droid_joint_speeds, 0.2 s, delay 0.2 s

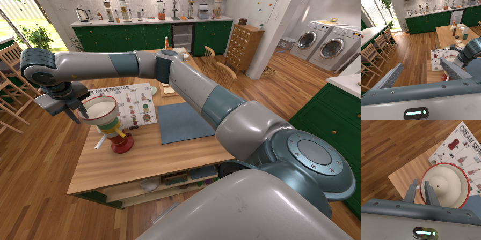R joints 90 8 -80 92 -108 90 59, 654 95 334, 33 14 -94, 40 -92 0, 26. L joints 88 68 -38 132 77 -86 -136, 563 324 616, 85 -23 -47, -28 -96 -3, 128. Torso joints 773. Base. Head -36 48. Camera 120 -44 717, 54 -39 -75, -59 -81 0

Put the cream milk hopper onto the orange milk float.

[0.08, 0.39, 0.13, 0.49, 0.18, 0.15, 0.10, 0.80, 0.01, -0.01, 0.00, 0.00, 0.00, -0.01, 0.01, 0.00, 0.000, 0.000, 0.000, 0.00, 0.00, 0.00]
